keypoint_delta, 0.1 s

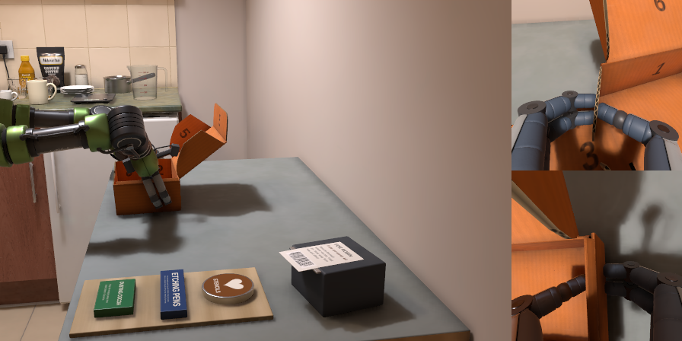R -220 419 1227, 30 93 21, 26 13 -96, 14, tips 0 -16 128, 12 15 129, -12 15 129. L -267 405 1459, 85 51 -13, -17 5 -98, 0, tips 0 7 128, 12 -7 129, -12 -7 130. Base. Camera 444, 0 27 96, 100 0 0

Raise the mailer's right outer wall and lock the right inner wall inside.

R477506506553483475545476501t500507496i500495498m500496498 L500505500499502499499502499t500489494i500512493m500516487
